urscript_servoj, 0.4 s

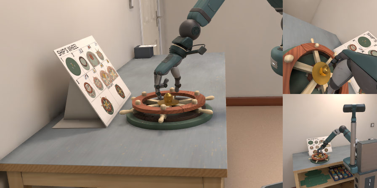R joints -39 37 98 8 1, 540 400 77, -1 1 -100, 79 62 0, 49, tips -6 -4 119, 15 78 126, 7 43 74. Torso joints 597. Base. Camera 334 1670 417, 22 -94 -25, -98 -21 -7
servoj([-0.6739, 0.6505, 1.7043, 0.1427, 0.0106])
rq_move(124)
set_thumb([-0.006, -0.004, 0.119])
set_index([0.015, 0.078, 0.126])
set_middle([0.007, 0.043, 0.074])
set_torso([0.597])
set_base([0.000, 0.000, 0.0000])

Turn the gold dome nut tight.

servoj([-0.6848, 0.6562, 1.7000, 0.1390, -0.0008])
rq_move(176)
set_thumb([0.012, 0.017, 0.125])
set_base([0.000, 0.000, 0.0016])
